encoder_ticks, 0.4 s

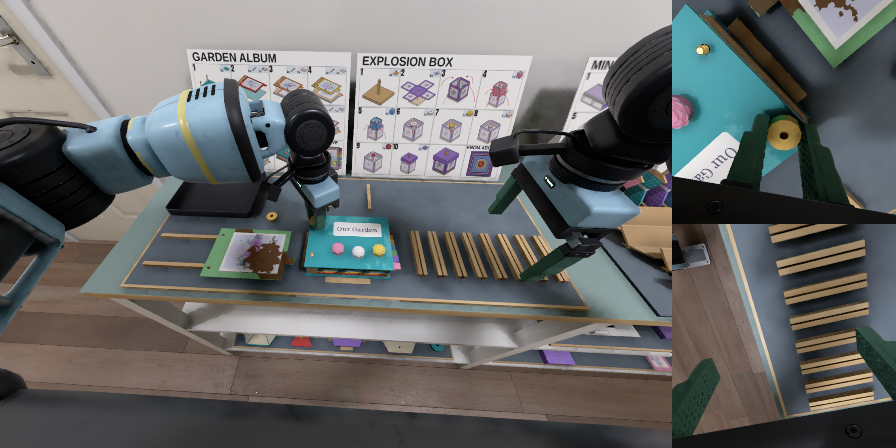R joints 126 56 -75 122 100 -104 -23, 435 -251 161, 0 0 -100, 100 0 0, 110. L joints 123 21 -89 91 89 -91 -165, 535 62 68, 0 0 -100, 82 57 0, 25. Torso joints 294. Base. Head 3 51. Camera 224 4 438, 63 3 -78, 5 -100 0
3479,2689,1200,3436,3180,870,1783,110,3451,2283,1034,3085,3063,1018,172,25,294,0,0,2048,2081,2629

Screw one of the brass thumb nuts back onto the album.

3478,2689,1200,3436,3180,870,1783,110,3451,2283,1034,3085,3063,1018,172,40,294,0,0,2048,2081,2629
